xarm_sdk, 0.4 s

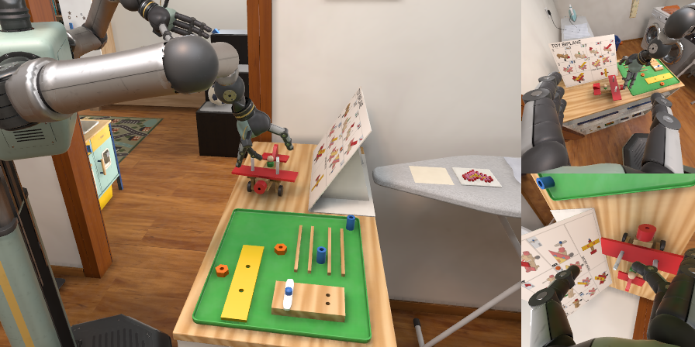R 631 -96 176, 51 9 -86, -77 48 -42, 79, tips 0 -53 145, 23 103 129, 0 44 147, -23 102 129. L 468 185 447, 63 -61 -48, -72 -69 -6, 126, tips 0 76 145, 23 -74 147, 0 -74 147, -23 -74 147. Base. Camera 289 -1082 659, 26 84 -47, 95 -30 -1
right.set_servo_cartesian([630.9, -95.7, 175.6, -154.1, 18.0, -113.0])
right.set_gripper_position(533)
right.move_thumb(0.0, -53.2, 145.0)
right.move_index(23.0, 102.7, 129.1)
right.move_middle(0.0, 43.6, 146.5)
right.move_ring(-23.0, 102.4, 129.0)
left.set_servo_cartesian([468.3, 184.9, 446.6, -173.2, -61.2, -51.9])
left.set_gripper_position(850)
left.move_thumb(0.0, 75.8, 144.9)
left.move_index(23.0, -74.1, 146.5)
left.move_middle(0.0, -74.1, 146.5)
left.move_ring(-23.0, -74.1, 146.5)
base.move(0.0, 0.0, 0.0)

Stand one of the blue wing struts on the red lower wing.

right.set_servo_cartesian([650.7, -141.8, 189.9, -169.9, 37.6, -154.8])
right.set_gripper_position(358)
right.move_thumb(0.0, -40.2, 144.7)
right.move_index(23.0, 103.5, 129.0)
right.move_middle(0.0, 30.7, 146.5)
right.move_ring(-23.0, 102.5, 128.9)
left.set_servo_cartesian([468.3, 184.2, 446.6, -173.0, -61.2, -52.0])
base.move(0.0, 0.1, 0.0)
